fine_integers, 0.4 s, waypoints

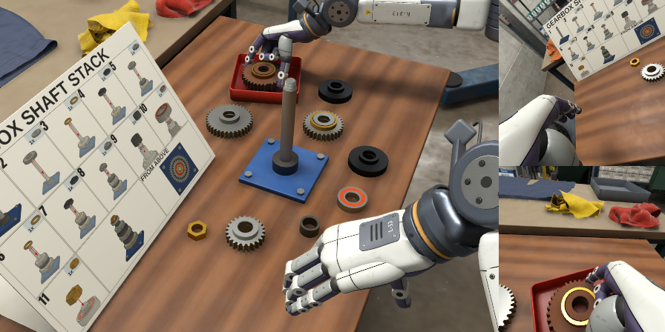R 727 -525 774, 31 40 -87, 79 -61 0, 60, tips 12 -4 125, 14 98 125, 6 45 63, -10 43 56, -22 41 51. L 544 120 928, 0 0 -100, -100 0 0, 96, tips 15 12 123, 21 -106 124, 4 -106 125, -13 -107 122, -28 -104 102. Base. Camera 600 469 1435, 11 -72 -69, -99 -16 0
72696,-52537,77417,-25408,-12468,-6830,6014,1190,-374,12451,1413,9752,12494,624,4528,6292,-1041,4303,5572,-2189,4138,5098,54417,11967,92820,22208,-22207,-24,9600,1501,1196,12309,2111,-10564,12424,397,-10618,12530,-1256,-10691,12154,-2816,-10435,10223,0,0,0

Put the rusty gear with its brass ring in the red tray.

72651,-52481,75911,-25410,-12488,-6868,4492,1712,4272,12143,1818,5027,12033,627,4448,6359,-1018,4248,5578,-2141,4136,5090,54292,12061,92896,22210,-22210,6,9600,1500,1196,12309,2112,-10564,12424,397,-10617,12530,-1257,-10692,12153,-2816,-10435,10223,-3,-4,0
